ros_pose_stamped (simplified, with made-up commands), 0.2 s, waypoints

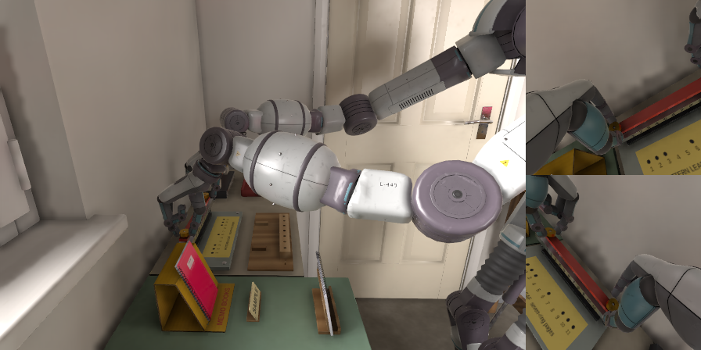R 925 -150 90, 0 1 -100, 92 38 1, 19, tips 21 31 153, 22 86 155, 9 55 93. L 920 87 90, 1 0 -100, -100 -3 -1, 7, tips 25 -40 153, 23 -78 154, 9 -55 79. Base. Camera 672 771 485, 6 -94 -34, -100 -6 -2
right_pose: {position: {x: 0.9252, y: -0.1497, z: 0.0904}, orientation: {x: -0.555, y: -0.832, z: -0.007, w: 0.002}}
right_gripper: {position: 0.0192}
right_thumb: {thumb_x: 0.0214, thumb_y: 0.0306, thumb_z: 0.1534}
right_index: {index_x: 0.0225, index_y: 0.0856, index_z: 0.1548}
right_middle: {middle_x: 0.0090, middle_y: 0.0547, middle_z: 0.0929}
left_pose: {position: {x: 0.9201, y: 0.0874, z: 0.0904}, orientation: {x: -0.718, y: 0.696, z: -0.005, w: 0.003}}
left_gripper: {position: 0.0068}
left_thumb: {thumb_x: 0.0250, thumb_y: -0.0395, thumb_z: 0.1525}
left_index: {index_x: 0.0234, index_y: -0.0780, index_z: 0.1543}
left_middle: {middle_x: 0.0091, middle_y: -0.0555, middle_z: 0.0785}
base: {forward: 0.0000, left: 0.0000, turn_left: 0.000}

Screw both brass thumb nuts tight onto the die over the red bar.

right_pose: {position: {x: 0.9248, y: -0.1498, z: 0.0902}, orientation: {x: -0.556, y: -0.831, z: -0.007, w: 0.003}}
right_gripper: {position: 0.0196}
right_thumb: {thumb_x: 0.0221, thumb_y: 0.0298, thumb_z: 0.1537}
right_index: {index_x: 0.0227, index_y: 0.0853, index_z: 0.1551}
right_middle: {middle_x: 0.0089, middle_y: 0.0547, middle_z: 0.0931}
left_pose: {position: {x: 0.9209, y: 0.0863, z: 0.0914}, orientation: {x: -0.680, y: 0.733, z: -0.005, w: 0.003}}
left_gripper: {position: 0.0000}
left_thumb: {thumb_x: 0.0227, thumb_y: -0.0616, thumb_z: 0.1445}
left_index: {index_x: 0.0275, index_y: -0.0538, index_z: 0.1459}
left_middle: {middle_x: 0.0091, middle_y: -0.0556, middle_z: 0.0783}
base: {forward: -0.0001, left: 0.0000, turn_left: 0.000}
